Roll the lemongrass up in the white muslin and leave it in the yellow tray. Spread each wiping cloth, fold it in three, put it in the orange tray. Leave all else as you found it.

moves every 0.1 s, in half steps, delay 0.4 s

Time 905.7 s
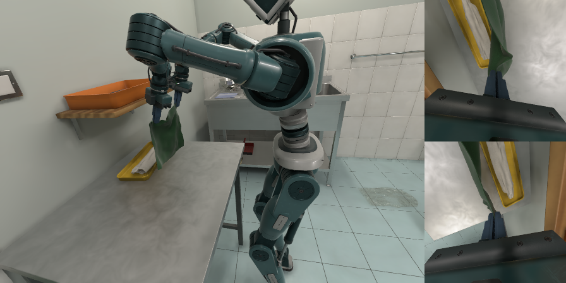C525 R449563492469595508409468525002e518485536 L435566443468594509571530437002e465493367

R563544485 L562542483500494494500
R557546487499500496500e499518511 L557546482502490495500
R545542489e495534516 L546542486502490495500
R531532492499500498500e494530513 L535532490501492497500
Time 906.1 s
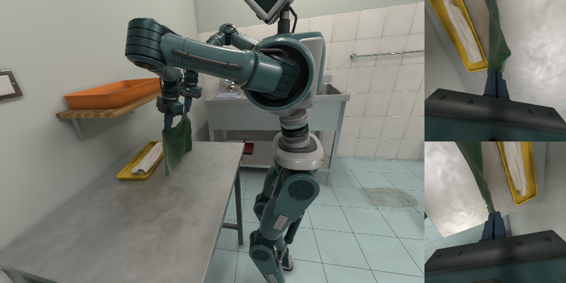C525 R463572489473596507408472526002e520486539 L448574440472596507573526437002e465496365

R518518496 L520516495
hold
hold
hold
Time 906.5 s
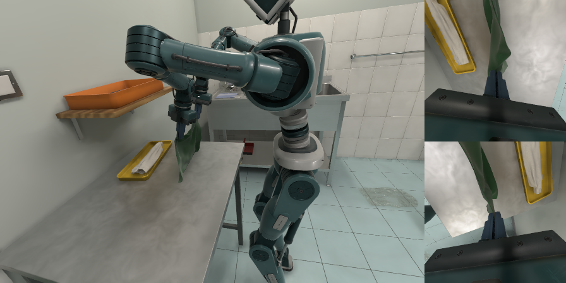C525 R473580487475597506407474526002e519491541 L458583437475596507578525442002e464499364

hold
hold
hold
hold
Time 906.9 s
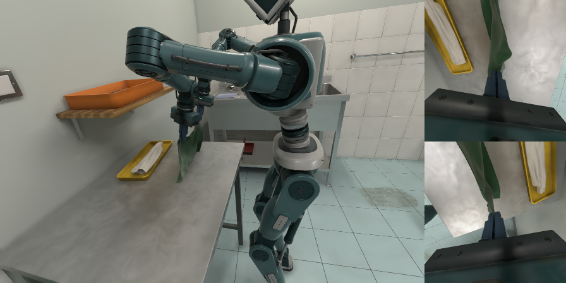C525 R473581487475597506407474526002e519491542 L459583437475596507578525442002e464499365

hold
R494500502 L492500501500498500500
R486498503 L483500499500496500500
R480498503 L475500500502494499500
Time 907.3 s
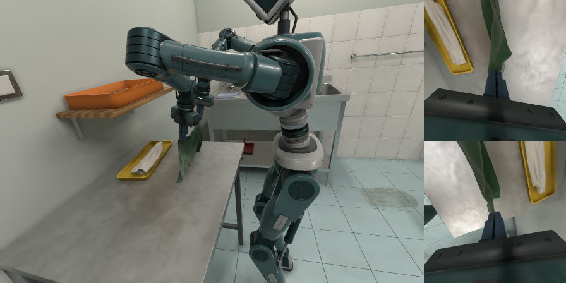C525 R473581487475597506407474526002e519491542 L459583437475596507578525442002e464499365

R478498503503500501500 L470498500502494499500e501498497
R474498505 L466496501503492501500e501496497
R472498505 L465496502503492501500e501500496
R470498506 L465498502503492501500e499504498
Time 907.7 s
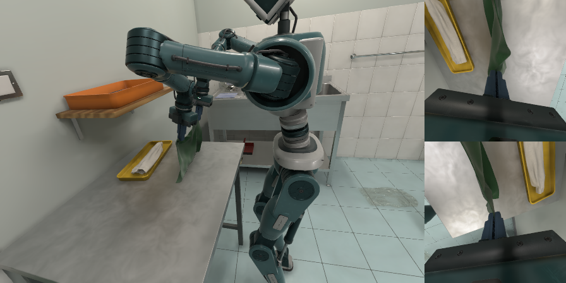C525 R471580487475597506407474526002e519491541 L456583437475596507579525445002e464500364

R470498506501500502500 L462498500503492501500
R470498506501500504500 L462498500503492501500
R470500506 L462498500503492501500
R471500508501500504500 L465498502503492503500
